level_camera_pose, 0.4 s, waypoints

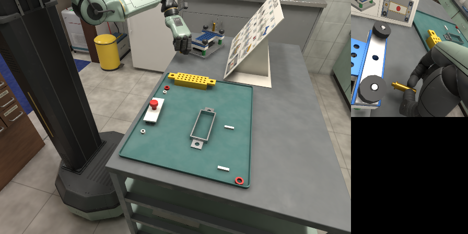R 36 460 948, 0 100 0, 47 0 -88, 0, tips 23 43 129, 24 68 131, 8 54 76, -14 52 68. Camera 1370, 1 68 74, 100 -1 0
R509615487500600500547500412000t500500500i500500500m500500500r500500500

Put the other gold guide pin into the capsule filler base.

R510609487495600497557500418001t500505497i501495497
